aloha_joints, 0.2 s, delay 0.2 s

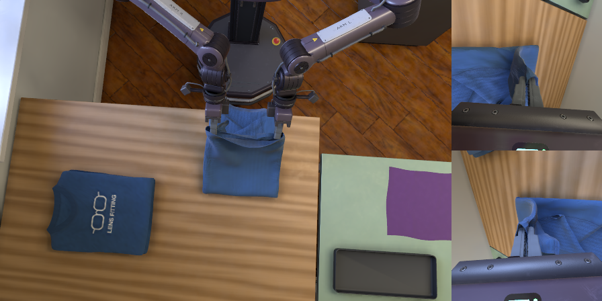R joints 128 26 -123 104 -58 -9 76, 607 -102 995, 63 0 -78, -78 0 -63, 4. L joints 121 30 -114 104 -64 -14 73, 607 105 993, 63 0 -78, 78 0 63, 4. Torso joints 649. Base. Camera 828 -58 2074, -14 0 -99, -6 100 1
[2.108, 0.521, -1.994, 1.815, -1.111, -0.243, 1.267, 0.04, 2.226, 0.451, -2.142, 1.823, -1.007, -0.163, 1.332, 0.03, 0.649, 0.000, 0.000, 0.000]

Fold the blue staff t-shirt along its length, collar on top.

[2.059, 0.555, -2.032, 1.999, -1.099, -0.438, 1.390, 0.00, 2.191, 0.471, -2.185, 2.005, -0.984, -0.364, 1.459, 0.01, 0.650, 0.000, 0.000, 0.000]
